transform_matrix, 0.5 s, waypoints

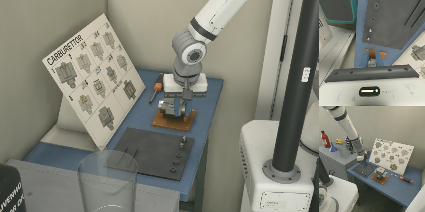R 128 389 105, 27 3 -96, -11 99 0, 18. Base. Camera -892 428 699, 87 2 -49, 3 -100 2
matrix: -0.958 -0.113 0.265 0.128 -0.108 0.994 0.031 0.389 -0.267 0.001 -0.964 0.105; gripper: 0.018
base: 0.000 0.000 0.000

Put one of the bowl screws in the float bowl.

matrix: -0.992 -0.127 0.014 0.085 -0.127 0.992 0.008 0.385 -0.015 0.007 -1.000 0.048
